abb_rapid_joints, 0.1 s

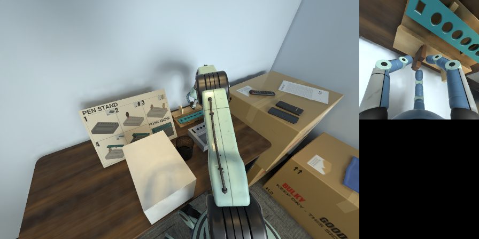R joints 60 48 59 24 53 -132, 382 -594 819, 27 -14 -95, 47 88 0, 34, tips 0 -25 146, 22 13 147, -22 13 147. Torso joints 128. Base. Head -58 42. Camera 32 139 1384, 40 -63 -67, -85 -53 0
MoveAbsJ [59.8,48.1,59.3,24.1,53.0,-132.0], vmax, fine, tool0;
g_MoveTo 34.2;
Set_thumb [0.0,-24.9,146.2];
Set_index [21.8,12.7,146.7];
Set_middle [-21.8,12.7,146.7];
Set_torso [127.8];
Set_base [0.0,0.0,0.0];
Set_head [-57.9,42.0];

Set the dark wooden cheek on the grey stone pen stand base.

MoveAbsJ [59.6,48.7,59.8,24.3,51.9,-132.4], vmax, fine, tool0;
Set_thumb [0.0,-25.2,146.6];
Set_index [21.7,12.9,147.0];
Set_middle [-21.7,12.9,147.0];
Set_base [-0.1,0.0,0.0];
